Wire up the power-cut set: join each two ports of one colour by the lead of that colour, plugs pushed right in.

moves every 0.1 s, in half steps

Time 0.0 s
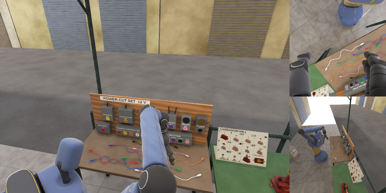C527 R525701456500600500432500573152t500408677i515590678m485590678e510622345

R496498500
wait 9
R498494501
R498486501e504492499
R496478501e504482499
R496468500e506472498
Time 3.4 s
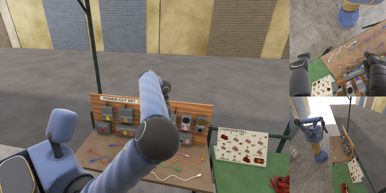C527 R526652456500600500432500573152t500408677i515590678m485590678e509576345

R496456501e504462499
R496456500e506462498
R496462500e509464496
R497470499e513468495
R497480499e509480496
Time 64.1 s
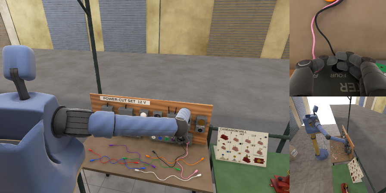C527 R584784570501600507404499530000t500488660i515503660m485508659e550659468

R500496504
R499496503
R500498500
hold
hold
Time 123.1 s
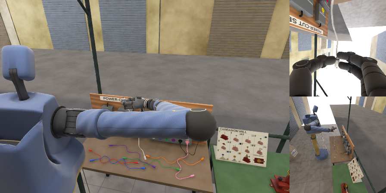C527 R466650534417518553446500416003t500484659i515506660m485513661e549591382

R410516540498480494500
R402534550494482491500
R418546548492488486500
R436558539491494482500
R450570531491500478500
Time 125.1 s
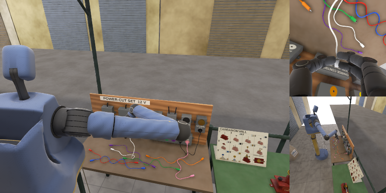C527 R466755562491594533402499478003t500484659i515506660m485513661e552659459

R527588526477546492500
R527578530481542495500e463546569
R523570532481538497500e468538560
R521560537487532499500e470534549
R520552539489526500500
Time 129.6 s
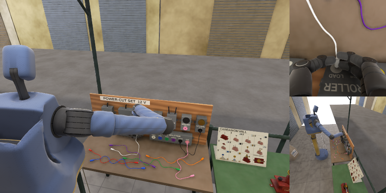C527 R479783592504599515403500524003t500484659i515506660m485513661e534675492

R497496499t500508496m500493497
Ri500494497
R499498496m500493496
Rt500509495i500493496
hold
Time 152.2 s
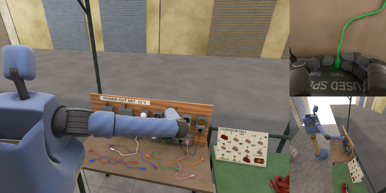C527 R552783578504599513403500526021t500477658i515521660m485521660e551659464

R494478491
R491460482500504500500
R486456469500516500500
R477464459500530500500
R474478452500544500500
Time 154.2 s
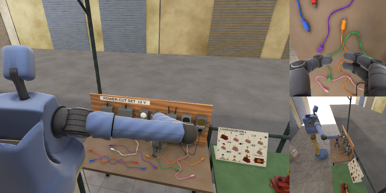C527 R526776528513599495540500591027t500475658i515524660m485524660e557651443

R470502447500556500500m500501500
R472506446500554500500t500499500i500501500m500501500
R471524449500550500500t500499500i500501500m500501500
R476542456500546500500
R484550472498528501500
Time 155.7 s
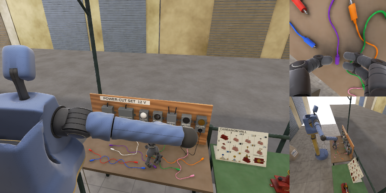C527 R519791514509599489578500563026t500476658i515524660m485524660e556655440

R500516494t500503499i500498499m500498499
R499514496t500502500i500497500m500497500
R497510497t500500499i500499500m500499500
R497508499t500503499i500497499m500497499
R497506499t500499500i500499500m500499500
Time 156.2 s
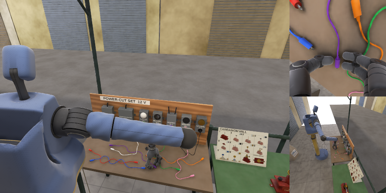C527 R520795514509599489578500563021t500478657i515521659m485522659e556657440

Rt500503499i500497499m500497499
Rt500499501i500500501m500500501
Rt500503499i500498500m500498499
Rt500505498i500496499m500496498
Rt500507497i500494498m500494498
R497498499t500506498m500495499
Rt500504499i500496499m500496499
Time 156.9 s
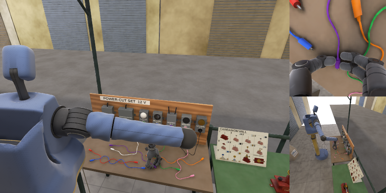C527 R520795514509599489578500563008t500484655i515515657m485516658e556657440

Rt500495504i500498503m500501503
Rt500495503m500503502
Ri500498502
Ri500496501
Ri500496501
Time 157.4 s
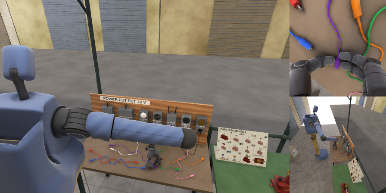C527 R520795514509599489578500563012t500480658i515512659m485518660e556657440

Ri500496501
Ri500496501
Ri500496500
Ri500496500
Rt500501500i500499500
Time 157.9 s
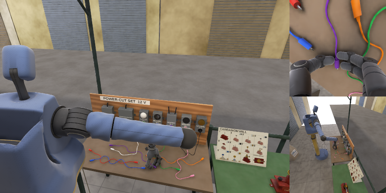C527 R520795514509599489578500563010t500480658i515506659m485518660e556657440

Rt500505498i500499499m500497499
Ri500499499
Rt500505498i500498499m500496499
hold
Rt500504499i500497499
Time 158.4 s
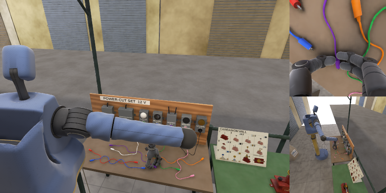C527 R520795514509599489578500563006t500483657i515506659m485517660e556657440

Rt500504499m500496499
Rt500505498i500496498m500496498
Rt500505498i500495498m500495498
Rt500506498
Ri500494498m500495498
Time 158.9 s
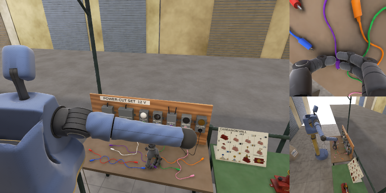C527 R520795514509599489578500563004t500484658i515506659m485516660e556657440

Rt500507497m500494497
Ri500493497
R499494498500498500500t500508497m500493497
R501470497499496498500e504480500
R508442499499492498500t500507497
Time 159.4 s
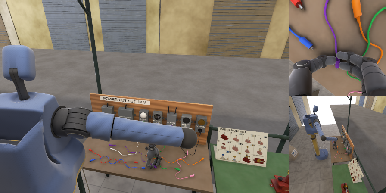C527 R520794513509599489577500564003t500485658i515506660m485515660e556655440

R533418497496476495500t500506497i500493497m500495498
R558410494493458492500
R571406493491448488500t500507496i500492496m500494497
R575408494490446487500t500508495i500491495m500493496
R574408490490446485500t500509495
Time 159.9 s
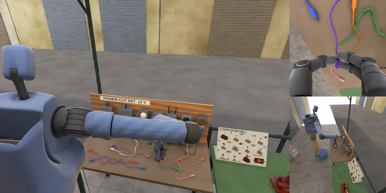C527 R535770512521597490548499588003t500485658i515506661m485515660e559642434

R568406488491446484500
R562404484495444483500
R561404480497446482500
R558402477498448479500
R554400474500448478500
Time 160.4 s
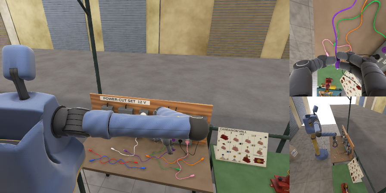C527 R554745508539592501499500600003t500485659i515505661m485515660e560622418

R546404471503450480500
R541410468505454481500e473392390
R535414469506458483500e464394387
R532418468509460484500
R530420468509462484500
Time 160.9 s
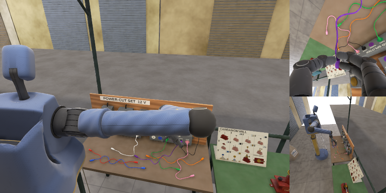C527 R566721501550583523458500591003t500485659i515505661m485515660e553594391

R528420467511462485500
R525420466514462486500
R526418464514462486500e416436370
R528414463516458487500e408456367
R533414463519454488500e405472370
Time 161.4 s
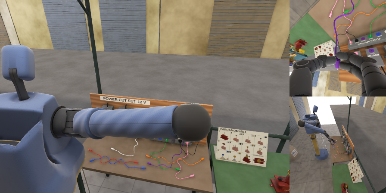C527 R573702494550574546432501573003t500485659i515505661m485515660e532573359

R531426475518448491500e422490397
R523452493513446495500e455510436
R509510527503454501500
R492568555491468506500
R479598573483482507500
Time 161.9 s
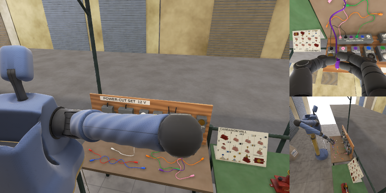C527 R577695495526568569407500536003t500485659i515505661m485515660e527575351

R475602572480488508500
R471598568479492506500
R468596565479494506500
R469594564479494506500e568574600
R473596562478494504500
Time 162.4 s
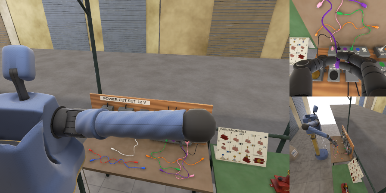C527 R570724513515581556404499527003t500485659i515505661m485515660e546589377

R477598565476496505500
R478600565474500506500
R480598568474502506500
R482598568474504506500
R484596567475506508500
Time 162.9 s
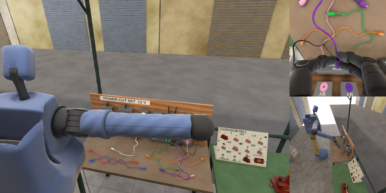C527 R565752532509593537404499527003t500485659i515505661m485515660e559614407

R487592563475508508500
R490590566477508507500
R493586569478508504500
R496566566483506505500
R500544558488504503500e485566592
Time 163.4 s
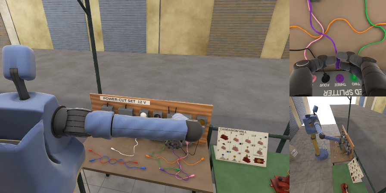C527 R563776549503598517406497533003t500485659i515505661m485515660e559642437

R504526548494502500500e487542574
R506516547497502499500e486538562
R510512546t500508496m500493497
R508510542t500507496i500492496m500494497
R504504526i500493496
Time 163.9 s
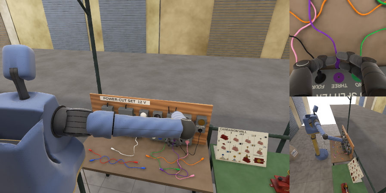C527 R565782561502599514406497534003t500485659i515505661m485515660e556650452

R499498509
Rt500507497m500495498
hold
R499496498
hold
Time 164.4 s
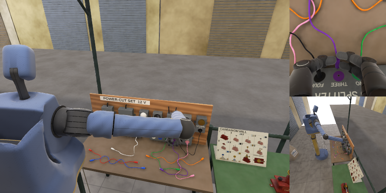C527 R566783564503599514406498534003t500485659i515505661m485515661e555651453

hold
hold
hold
hold
R499494496
R498494494
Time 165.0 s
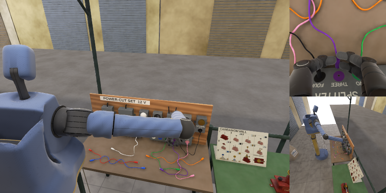C527 R566783564503599514406498534003t500485659i515505661m485515661e555651453

hold
hold
hold
R498496501
R499496503500498500500
R500496506499496498500
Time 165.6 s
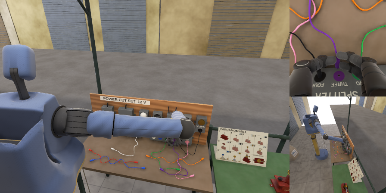C527 R566783564503599514406498534003t500485659i515505661m485515661e555651453

R501496508499496498500
R499496509499496498500
R499496509500496500500
R499496509500496500500
R501496508499496498500
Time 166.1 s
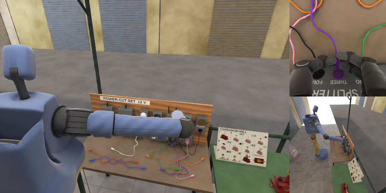C527 R567783566503599513405499531003t500485659i515505661m485515661e555652456

R499498509501496497500
R499498509501496497500
R499496507
R499494509500498500500
R501496508
